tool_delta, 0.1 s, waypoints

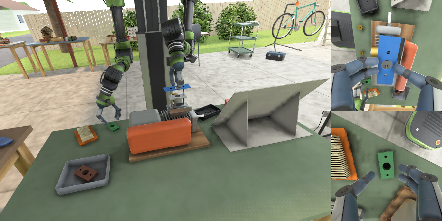R -321 474 722, 0 100 0, 75 0 67, 50, tips 0 -34 146, 12 33 147, -12 33 147. L 33 287 660, -1 100 -1, 21 -1 -98, 27, tips 0 21 130, 12 -23 130, -12 -23 131. Base. Camera 532, -3 52 86, 100 6 0

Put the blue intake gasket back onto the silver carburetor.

R500500500500500499501t500500500i500500500m500500499 L500501504500501500485t500496498i500502500m500503499 B500500500
